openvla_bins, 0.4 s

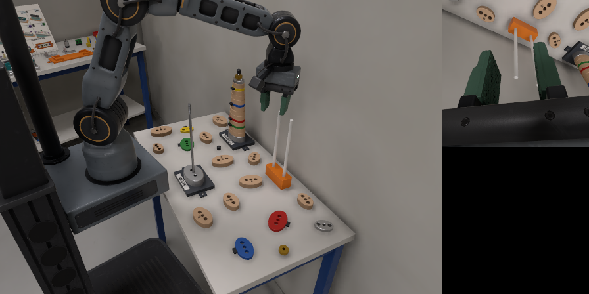R 136 -104 816, 0 83 56, -90 -25 36, 38. Base. Camera 723, 0 -83 -56

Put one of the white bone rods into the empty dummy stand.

169 124 185 127 86 100 77 128 128 128
